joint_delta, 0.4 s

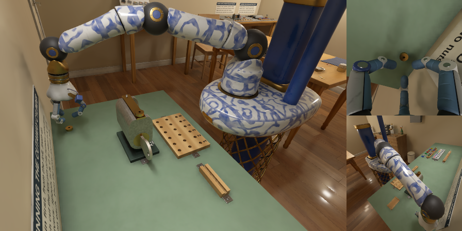R joints 30 73 27 43 -27 63 -10, 681 -219 58, 8 1 -100, 100 -2 8, 36, tips 0 -26 133, 23 13 132, -22 13 133. Torso joints 575. Base. Camera 650 477 514, -43 -69 -58, -87 49 7

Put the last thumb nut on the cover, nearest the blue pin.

R494555503443509509479501t500500500i500500501m500500501 B500500500
